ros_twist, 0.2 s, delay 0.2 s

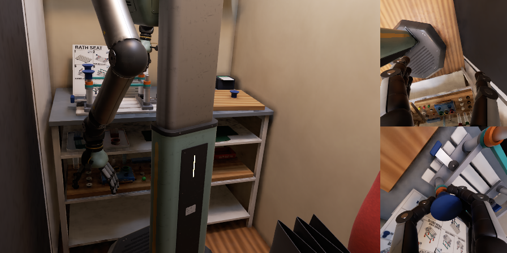R 544 -225 986, -5 14 -99, -40 91 15, 35, tips 0 -25 145, 23 16 145, 0 27 147, -23 18 146. L 75 251 670, 0 2 -100, 66 75 2, 126, tips 0 76 145, 23 -74 147, 0 -74 147, -23 -74 147. Base. Camera -900 644 1301, 71 -61 -35, -63 -78 6

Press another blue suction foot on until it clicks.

right_twist: {linear: {x: 0.000, y: 0.000, z: 0.000}, angular: {x: 0.00, y: 0.00, z: 0.00}}
right_gripper: {position: 0.066}
right_thumb: {thumb_x: 0.000, thumb_y: -0.029, thumb_z: 0.000}
right_index: {index_x: 0.000, index_y: 0.038, index_z: -0.001}
right_middle: {middle_x: 0.000, middle_y: 0.031, middle_z: -0.005}
right_ring: {ring_x: 0.000, ring_y: 0.023, ring_z: 0.001}
left_twist: {linear: {x: 0.000, y: 0.000, z: 0.000}, angular: {x: 0.00, y: 0.00, z: 0.00}}
left_gripper: {position: 0.126}
left_thumb: {thumb_x: 0.000, thumb_y: 0.000, thumb_z: 0.000}
left_index: {index_x: 0.000, index_y: 0.000, index_z: 0.000}
left_middle: {middle_x: 0.000, middle_y: 0.000, middle_z: 0.000}
left_ring: {ring_x: 0.000, ring_y: 0.000, ring_z: 0.000}
cmd_vel: {linear: {x: 0.000, y: 0.000}, angular: {z: 0.00}}
